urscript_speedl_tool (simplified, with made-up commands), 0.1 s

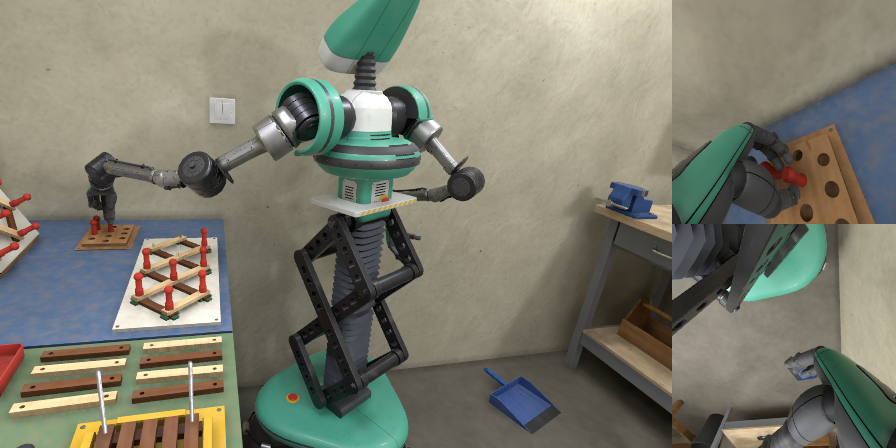R 323 575 1396, 79 28 -54, -18 95 24, 96, tips 15 -12 123, 21 106 124, 4 106 125, -13 107 122, -28 104 102. L -670 498 1268, 0 100 1, 51 1 -86, 26, tips 15 -26 125, 24 -67 125, 6 -67 125, -10 -40 66, -21 -39 59. Base. Camera 557, 3 34 94, 100 -9 0

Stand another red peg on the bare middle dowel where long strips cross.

right: speedl(in_tool([0.000, 0.000, 0.000, 0.00, 0.00, 0.00]), a=5)
right: rq_move(0)
right: set_thumb([0.000, 0.000, 0.000])
right: set_index([0.000, 0.000, 0.000])
right: set_middle([0.000, 0.000, 0.000])
right: set_ring([0.000, 0.000, 0.000])
right: set_little([0.000, 0.000, 0.000])
left: speedl(in_tool([0.000, 0.000, 0.000, 0.00, 0.00, 0.00]), a=5)
left: rq_move(215)
left: set_thumb([0.000, -0.015, 0.000])
left: set_index([0.000, 0.011, 0.000])
left: set_middle([0.000, 0.012, 0.000])
left: set_ring([0.000, 0.000, 0.000])
left: set_little([0.000, 0.000, 0.000])
set_base([0.000, 0.000, 0.00])
